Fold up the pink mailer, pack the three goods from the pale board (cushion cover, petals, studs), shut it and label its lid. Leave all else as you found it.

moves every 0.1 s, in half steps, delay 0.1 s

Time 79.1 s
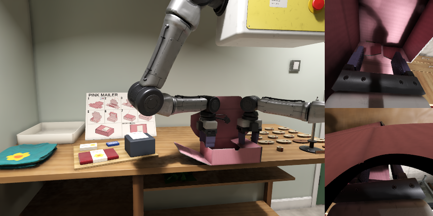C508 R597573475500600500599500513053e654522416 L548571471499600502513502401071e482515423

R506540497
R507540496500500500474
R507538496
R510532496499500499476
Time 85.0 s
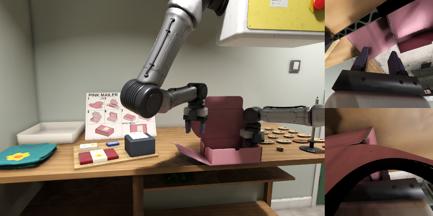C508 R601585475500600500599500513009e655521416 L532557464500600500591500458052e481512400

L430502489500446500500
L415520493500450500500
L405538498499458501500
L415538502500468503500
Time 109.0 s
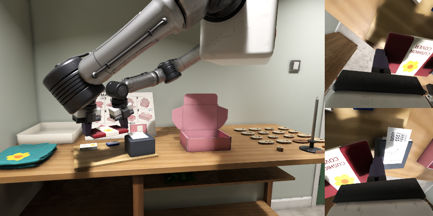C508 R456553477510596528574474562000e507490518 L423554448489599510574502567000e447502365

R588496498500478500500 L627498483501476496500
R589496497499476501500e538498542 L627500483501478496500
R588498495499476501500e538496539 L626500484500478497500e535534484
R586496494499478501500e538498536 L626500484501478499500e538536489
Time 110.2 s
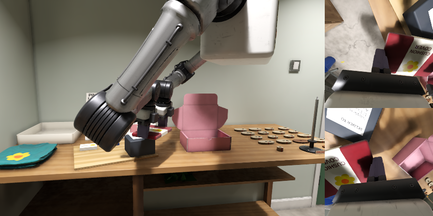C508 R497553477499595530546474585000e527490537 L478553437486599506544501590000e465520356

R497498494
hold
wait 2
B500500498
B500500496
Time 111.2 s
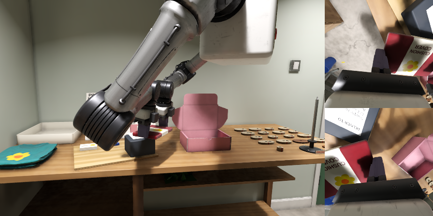C508 R498553478500595530547473584000e529490537 L478553439487599506546501589000e465520358

B500500484
B500500483
B500500482
B500500483
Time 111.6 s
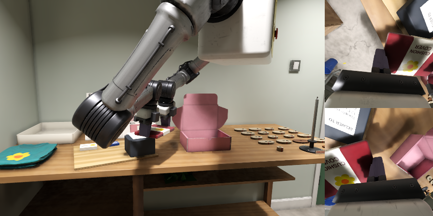C508 R501553480501595530551473582000e534490538 L479553442487599507550501587000e462520362

B500500483
B500500483
B500500484
B500500486
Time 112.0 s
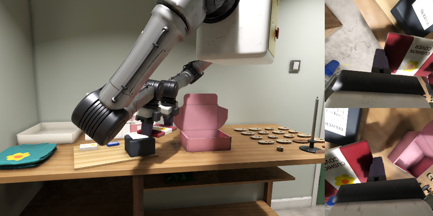C508 R504553483502595530554473580000e541490539 L481553445487599507553501585000e460520366

B500500488
B500500490
B500500493
B500500496
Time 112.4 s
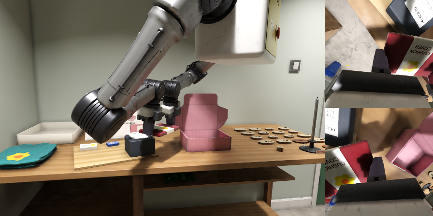C508 R507553485504595530558473577000e545490540 L482553448487599508557501582000e458520370

B500500497
B500500493
B500500484
B500500472
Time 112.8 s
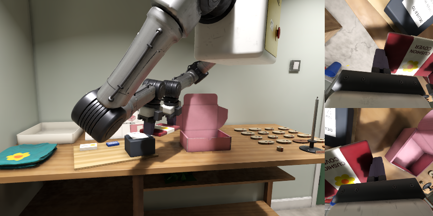C508 R508553485504595530559473576000e547490540 L483553450488599508558501581000e458520371

B500500460
B500500450
B500500441
B500500433
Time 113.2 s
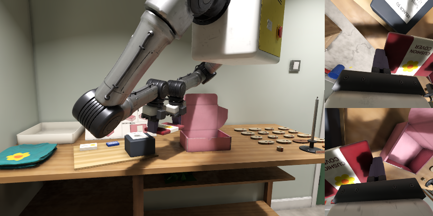C508 R516553490507595529567473570000e561490540 L487553457489599509566501575000e454520382

B500500427
B500500422
B500500419
B500500416
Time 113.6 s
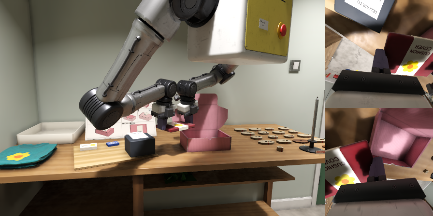C508 R533553497513595527579473555000e587490537 L498553470491599511580501560000e450520403

B500500416
B500500418
B500500422
B500500427
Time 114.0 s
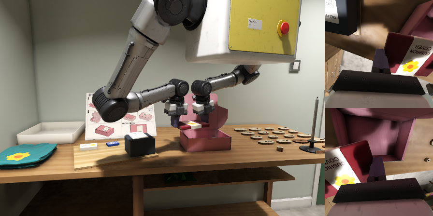C508 R554553500519595524590473534000e615490526 L513553483494599513592501539000e451520429

B500500433
B500500442
B500500450
B500500460
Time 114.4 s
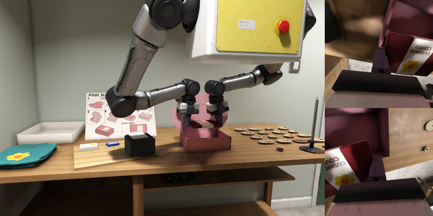C508 R571553499523595519595474516000e637490512 L528553490496599514598501521000e457520449

B500500471
B500500483
hold
hold
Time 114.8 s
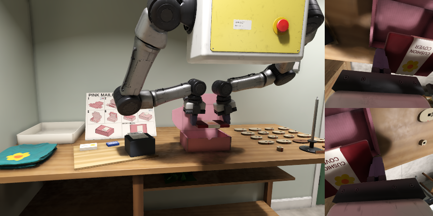C508 R579553497525595517596473508000e645490505 L535553492497599514599501512000e460520458

hold
hold
hold
R488508519 L503510517
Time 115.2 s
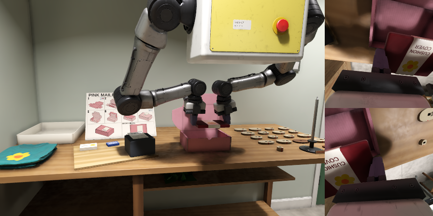C508 R579553497525595517596473508000e645490505 L535553492498599514599501512000e460520458

R484522540500500503500 L498522537500500497500
R479536563500498503500 L493536560500498497500
R476544571 L492546567
R479554557 L494554555
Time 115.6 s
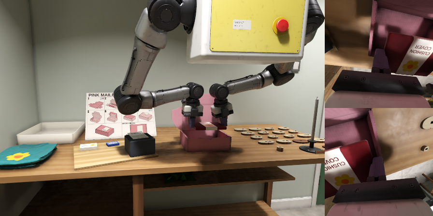C508 R577559506525595517596473509000e644490505 L533559500497599514599501513000e460520459

R484560534e476516499 L498558534501500499500
R489568514 L503568514
R492572506 L507574504
R493564499 L508564500
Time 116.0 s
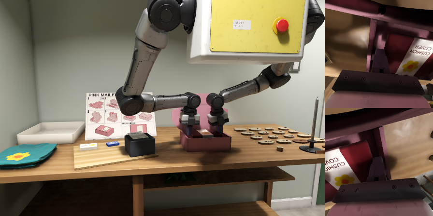C508 R576572513525595517596473509000e639494505 L532572507497599514599501514000e463520459

R491548497 L507550498e511508494
R493534499 L508536500e508504500
R492526500500500503500 L507526501
R493518499 L508518500
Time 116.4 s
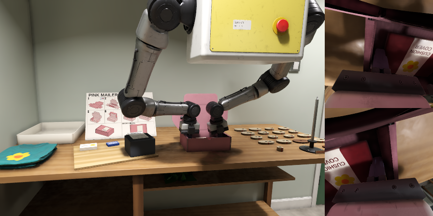C508 R576582513525595517596474509000e637499502 L532582507497599514599501513000e465522458

R493512499 L507512498
R499504501 L501504499
R503498503 L496500499
R504496501
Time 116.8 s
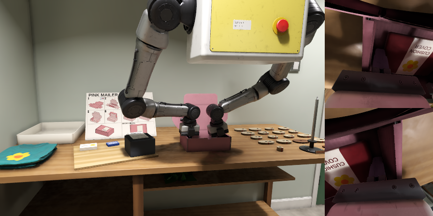C508 R576584512524595517596474509000e636501501 L532584507497599514599501513000e465523457

L496500499
hold
hold
hold
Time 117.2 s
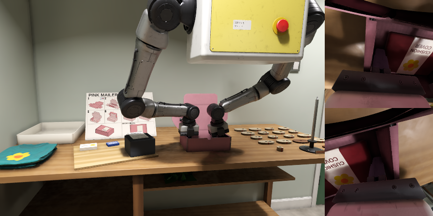C508 R576584513524596517596475509000e637500501 L531584507498599514599500513000e464523457

hold
R500478500 L500476500
R501452501e513474515 L500448500
R501422501e522458521 L496418502
R507408498e527454521 L487406499
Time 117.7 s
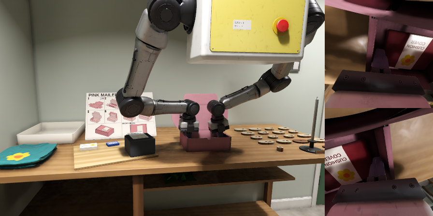C508 R577577513524596517596475509000e638498502 L531578506498599515599500513000e463522457

R517416491497500503500 L470416494499508501500
R531438479493498507500 L452440487497518500540
R554458466489498512500 L422462481496526502540
R573470456485498519500 L398476474496534502540
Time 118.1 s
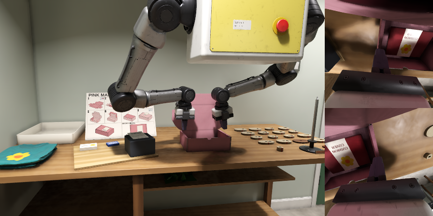C508 R581562510520597515597479510000e647490504 L524562505499599514600500505000e455517459

R586478447482500522500 L383486472496538504540e394436460
R586480444482500522500 L382492476497538503540
R574484454485498519500 L379498482496538502540
R553488468489498514500 L378502486496538502540
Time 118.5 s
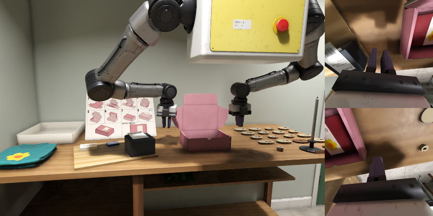C508 R596557500507600505599493512000e669483494 L503559500500599512598502482014e434505451

R528494482 L377504487494538503540
L377506490496538504540
R500500500500500500500 L375508492497538503540
L377508490497538503500
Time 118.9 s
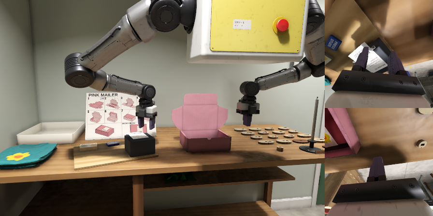C508 R603556496500600500599500513000e678479487 L475560498501600508588503453054e419491441

L377508490496538502500
L380508490496538502500
L378508492497538503500
L377508490496538504500
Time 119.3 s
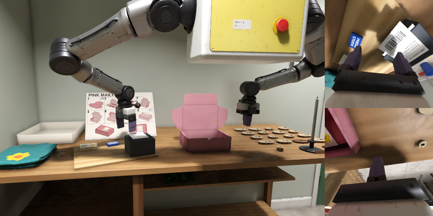C508 R603556496500600500599500513000e679479487 L453561496502600506575502433081e411479432

L378508492496538504500
L378508492497538503500
L380508490496538502500
L381508489496536502500
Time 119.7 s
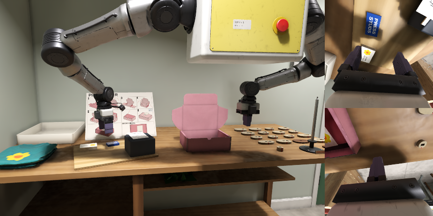C508 R603556496500600500599500513000e678479487 L427563495501600503554501416081e408473427

L402506492497530503500
L429504493497524503500
L463502498499514501500
hold
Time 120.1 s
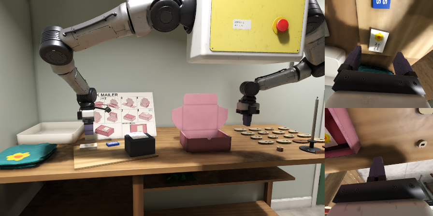C508 R603556496500600500599500513000e678479487 L407564493500600500535500406081e408471426

hold
hold
L501524499e503506511
L501548501500502500500
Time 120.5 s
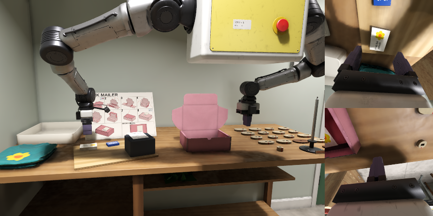C508 R603556496500600500599500513000e678479487 L405565493500600500533500406081e408471427

L503566503
L504572501500502500500
L501562499
L501548499501502501497
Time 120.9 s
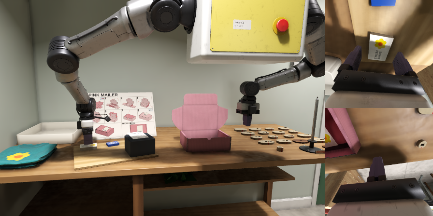C508 R603556496500600500599500513000e678479487 L406578494501600500532499405081e411478431

L500532500
L500520500
L500510500
L500502500500500500497
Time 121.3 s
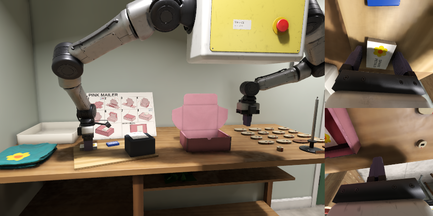C508 R603556496500600500599500513000e678479487 L406584494500600500531500405078e413483433

hold
L497500500500498500497
hold
L500500500500500500497
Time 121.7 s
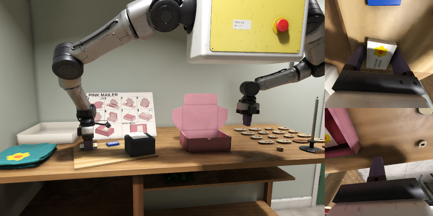C508 R603556496500600500599500513000e678479487 L405585494500600500532500405072e413483433

hold
L500500500500500500497
L500500500
L500500500500500500497
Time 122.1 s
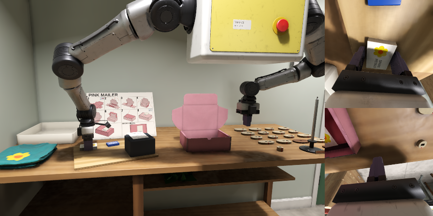C508 R603556496500600500599500513000e678479487 L405585494500600500531500405066e413483433

hold
L500500500500500500497
hold
L500500500500500500497
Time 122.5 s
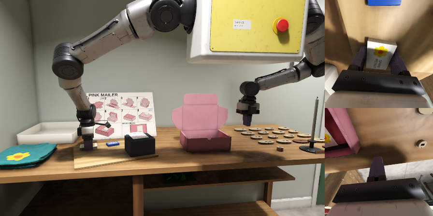C508 R603556496500600500599500513000e678479487 L405585494500600500531500405060e413483433

hold
L500500500500500500497
hold
L500500500500500500497
